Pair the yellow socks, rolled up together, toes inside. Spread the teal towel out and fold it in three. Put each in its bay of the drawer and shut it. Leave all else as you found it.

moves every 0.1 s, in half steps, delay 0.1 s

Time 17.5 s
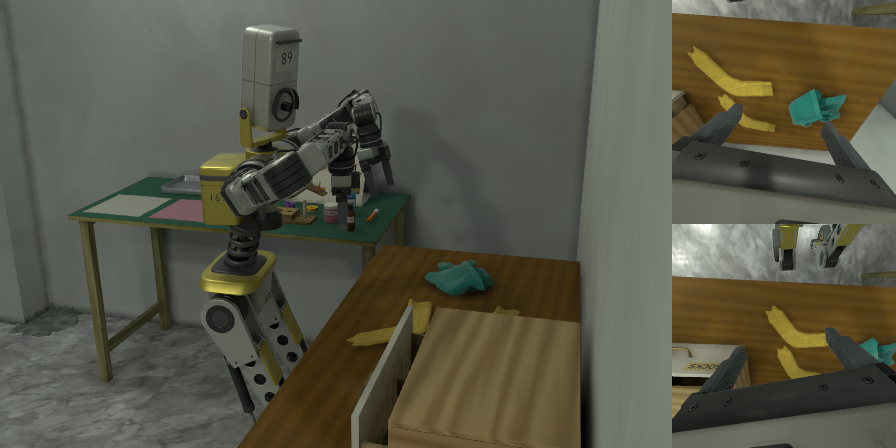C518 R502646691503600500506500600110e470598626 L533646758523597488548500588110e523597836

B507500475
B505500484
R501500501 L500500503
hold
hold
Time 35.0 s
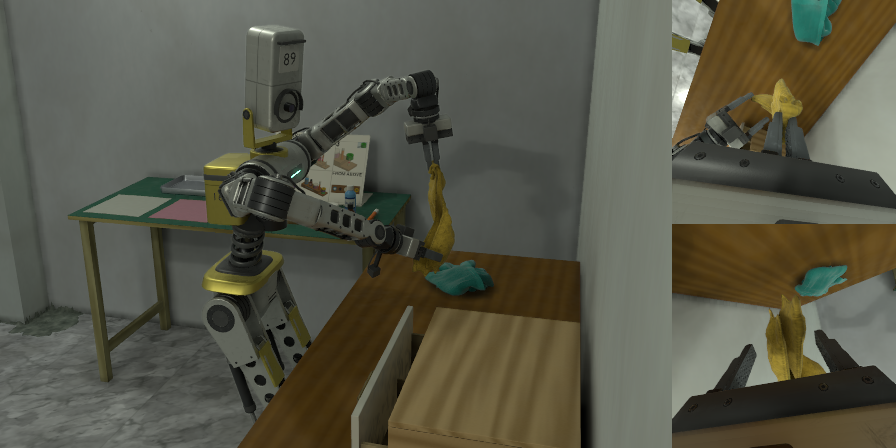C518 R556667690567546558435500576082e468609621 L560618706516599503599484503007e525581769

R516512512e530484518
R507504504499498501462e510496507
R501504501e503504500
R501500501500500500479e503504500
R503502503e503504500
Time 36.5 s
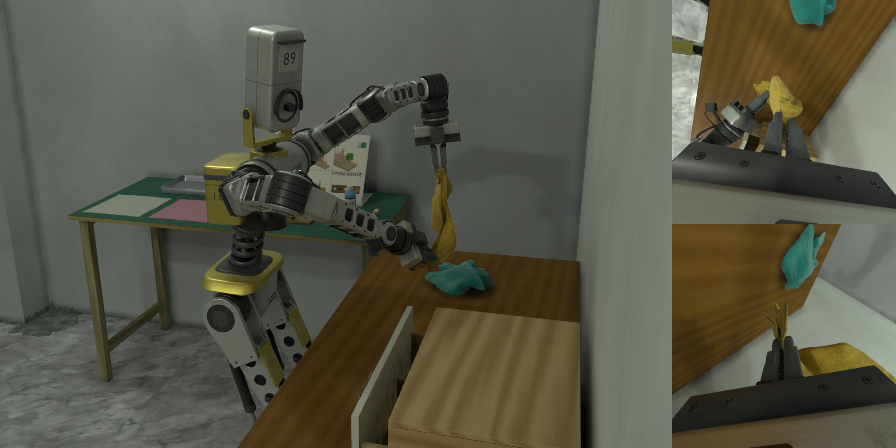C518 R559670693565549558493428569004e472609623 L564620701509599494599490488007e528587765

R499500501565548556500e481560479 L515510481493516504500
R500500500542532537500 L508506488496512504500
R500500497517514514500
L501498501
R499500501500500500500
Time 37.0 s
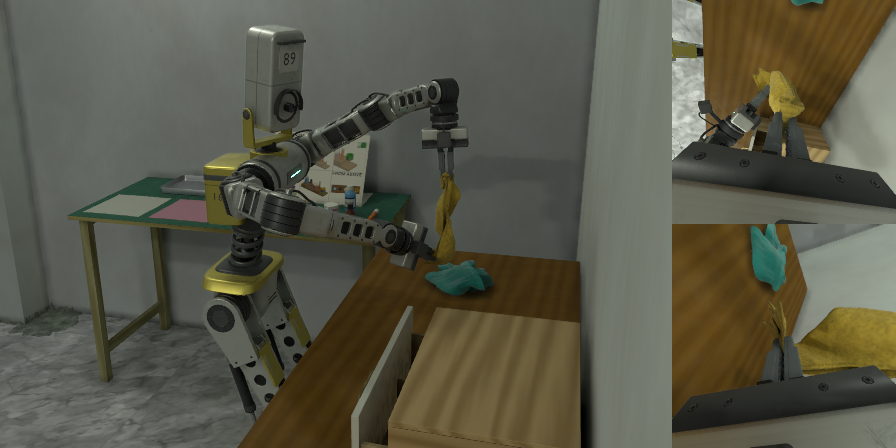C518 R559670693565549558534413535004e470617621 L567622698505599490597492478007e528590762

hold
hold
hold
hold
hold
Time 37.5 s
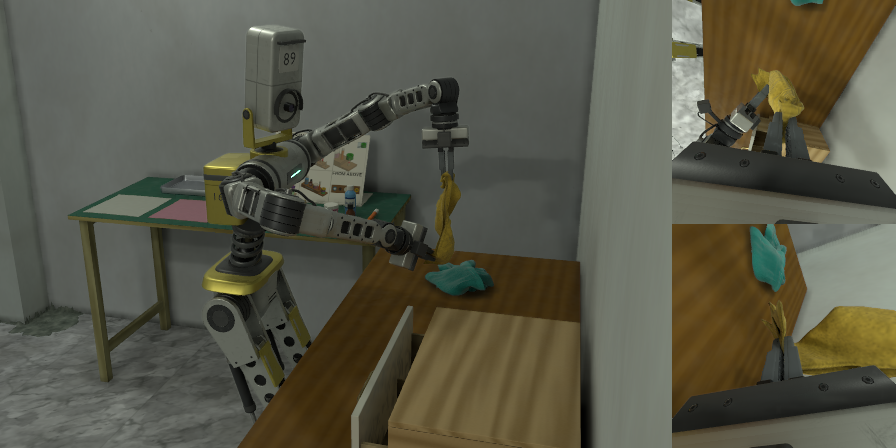C518 R559670693565549558534413535004e470617621 L567622698506599490597492478007e528590761

Re504486504
Re509474508
R500500500515512514500 L503504497497504503500
R501500499541530536500 L507512493495510506500
R501500499558544552500e501506499 L508518488493516507500
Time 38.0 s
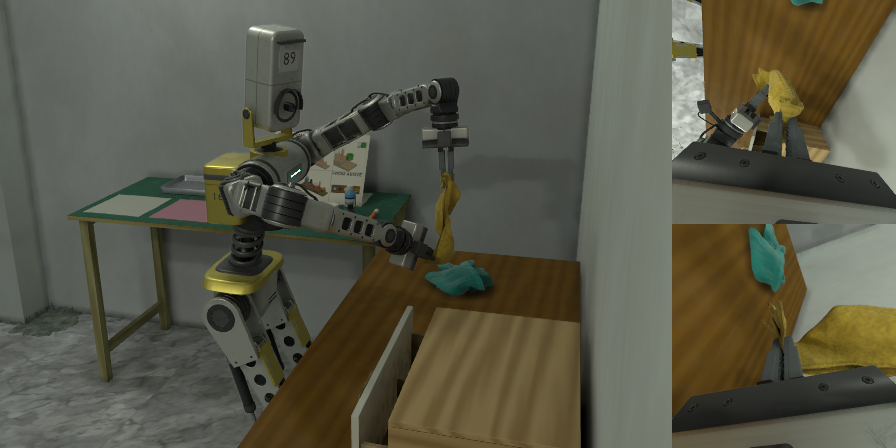C518 R559670693565549558542413526004e471614621 L567622697504599489597493476007e528591761

R500500500565550559500e499502499 L507518490493518507500
R499500501567550558500 L504518493492518506500e507510501
R500500500567550558500e501500499 L501518496492516506500
R501500501565550559500e500504497 L501518499493516507500
R500504500565550559500 L500520497493518507500
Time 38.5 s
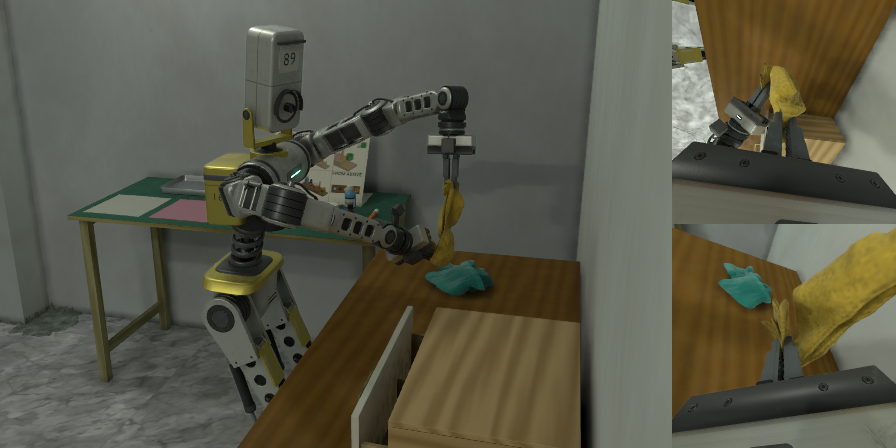C518 R559670693565549558576453455004e471614622 L569627695496598482592497462007e530595761

R500498500567550558500e500498497 L500518497495518506500
R500498500567550558500e498504496 L501516501495518506500
R499502499565550559500e500500497 L500516500493518507500
R500500500565550559500e501496499 L500518500493516507500
R500500500565550559500e503494500 L500518500492516506500
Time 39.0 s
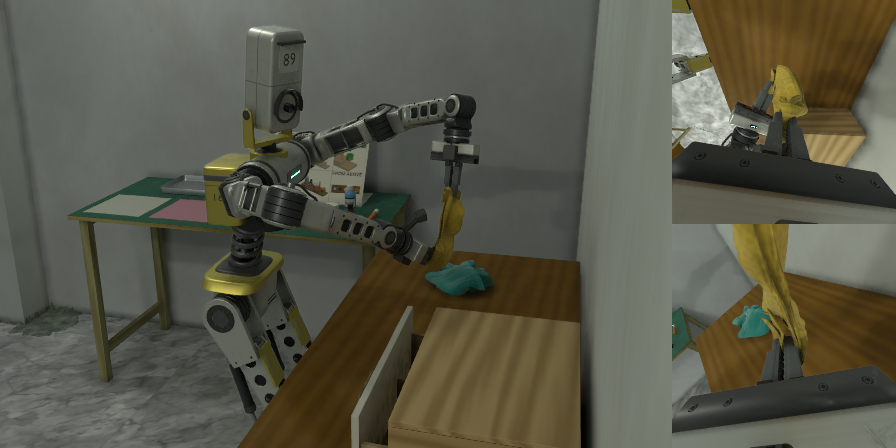C518 R559670693565549558554523419004e471614622 L569632695488597478586499449007e532598761

R500500500565552559500e503492503 L500518500492518506500e509506508
R500500500565552559500 L501518499493518507500e504518493
R500500500567550558500 L501516499493518507500e501524484
R501500499567550558500 L496518502493518507500
R500502500565550559500 L490518510493518507500
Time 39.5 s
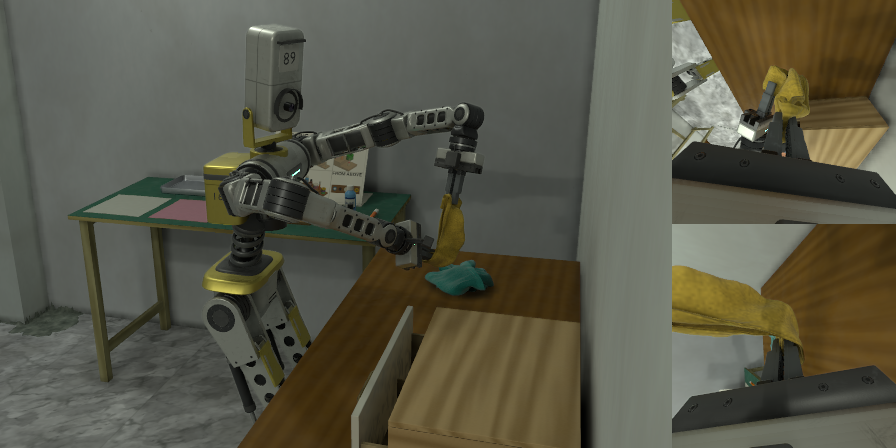C518 R559670693565549558483584448004e472610623 L569637695477594473576500435007e534603761

R500500500565550559500 L484518517493516507500
R500500500565550559500 L477520525495516506500
R500500500567550558500 L471524528496514504500
R500500500567550558500 L468526528
R500500500567550558500 L467530526
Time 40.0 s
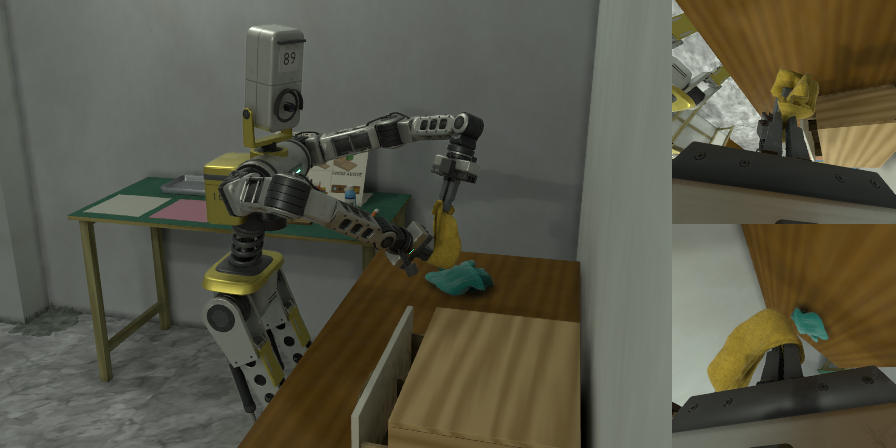C518 R559670693565549558430569521004e472609623 L563643700469591472566500425007e541606776

R500500500564550558500 L465536522
R500500500564548558500 L468540516e508510546
R500500500567548558500 L469544512e507510534
R500500500567550558500 L475546506e506516522
R500500500565550559500 L482548499e505520513
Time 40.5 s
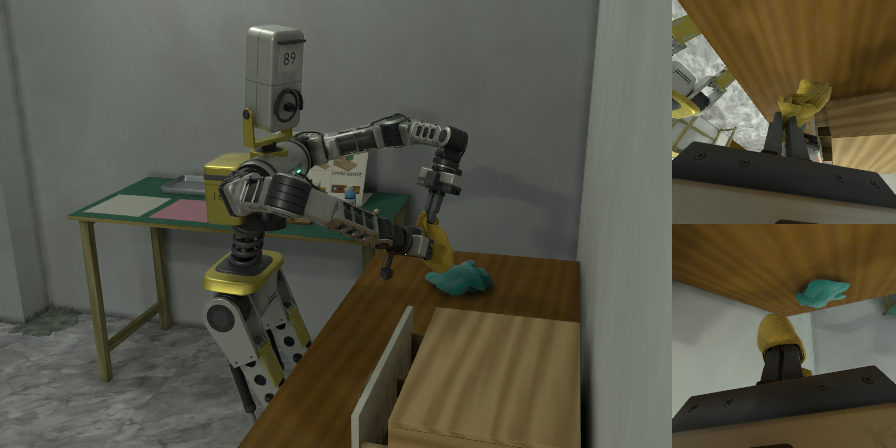C518 R559670693565549558435498576004e472609624 L555653705469591472566500425007e544610787

R500500500565550559500 L490546493e504522498
R500500500567550558500 L497544486e501520490
R500500500565548556500 L505538480
R500500500565548556500 L515528478
R501498499551538545500 L521512484500500500524
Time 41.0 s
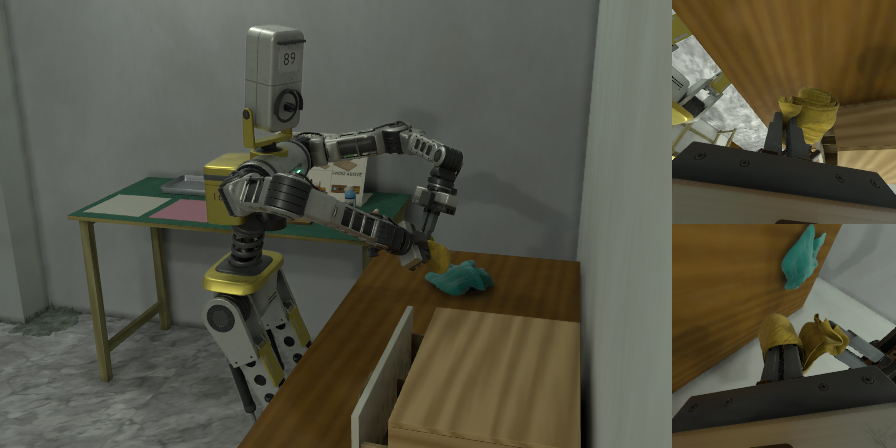C518 R559670693565549558492429570004e473608624 L554665702469591472566500425007e544615783

R500500500525520523500 L523494497
L523484505500500500540
L526484505499500499532
R500500500 L527492501500500500540
L530500495500500500500
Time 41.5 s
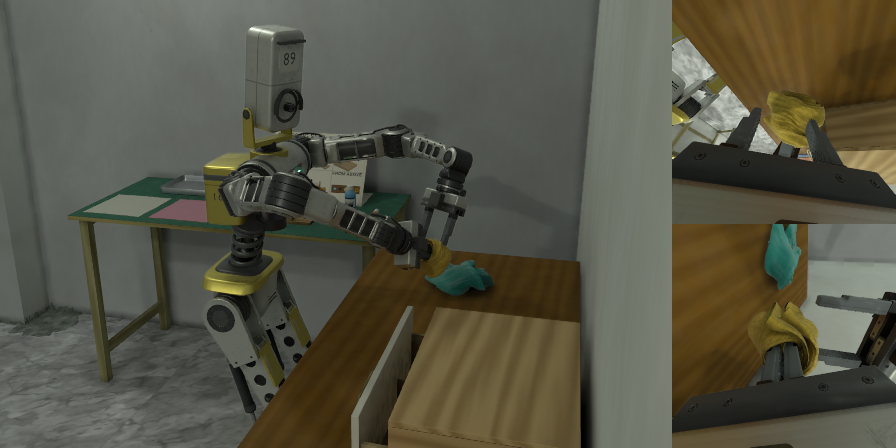C518 R559670693565549557512418556004e473608624 L560663701469591472566500425078e544615780

L521516489500500500510
L507532484
L494542480
L487546479
L484548479e498516484
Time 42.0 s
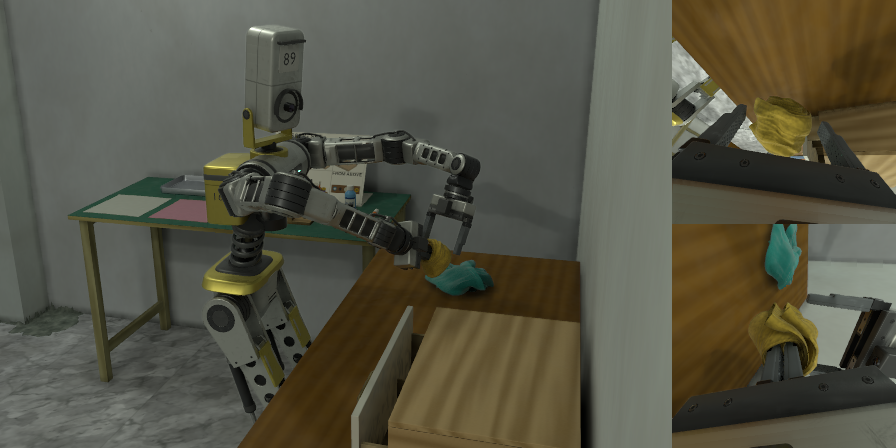C518 R559670693565549557512418557004e473608624 L563670697468591472566500425100e543620774

L484544482
L490528488500500500476
hold
L501500499500500500461
L501496501
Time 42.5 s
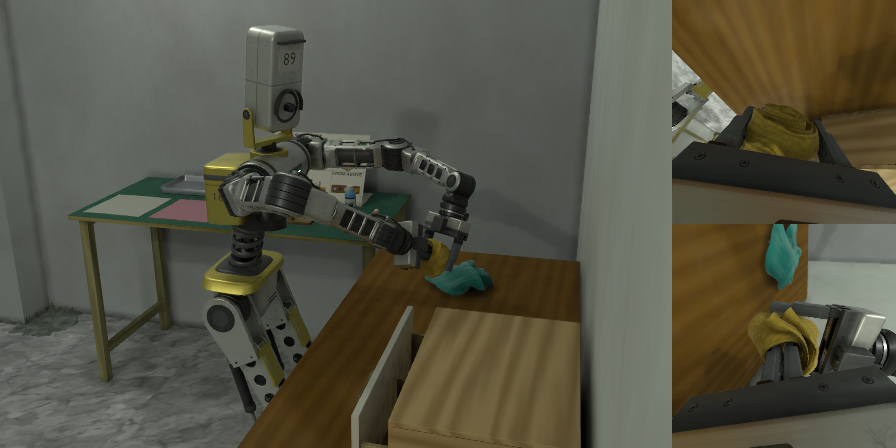C518 R559670693565549558512418557004e473608624 L560678694468591472566500425061e542623772

L501496501499500499490
L501496501499500499490
L501496501500500500490
L501496501500500500490
R500502500501500501510 L500496500500500500490
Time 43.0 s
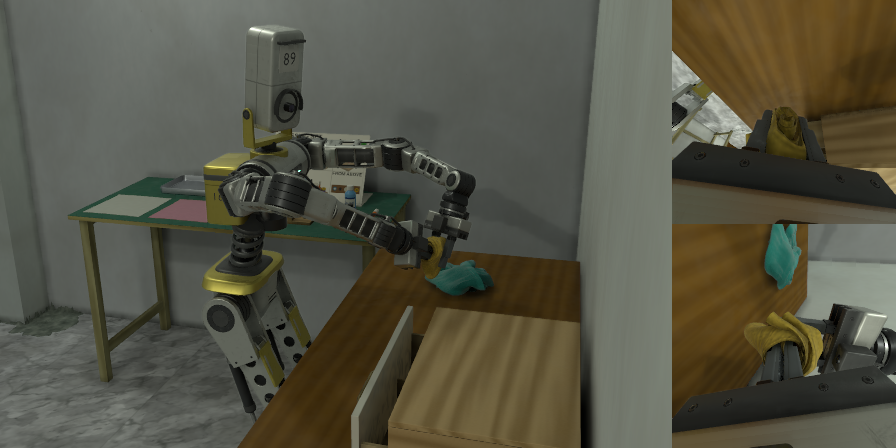C518 R559670693565549558512418557004e473608624 L560677695469591472566500425033e543622773

R500502500501500501505 L501498501500500500490
L503500500500500500490
R501502501500500500507 L503500500499500501490
L507506507499500501492
L519514518500500500492
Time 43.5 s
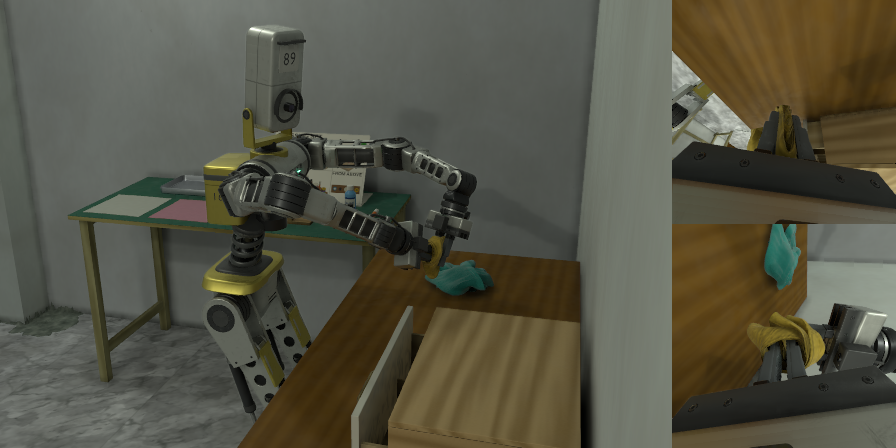C518 R559670693565549558512418556014e473608624 L561677695468591472566500425013e543623773

L528522526
R500498500 L533526529
L532524527
L529520525
L520516519
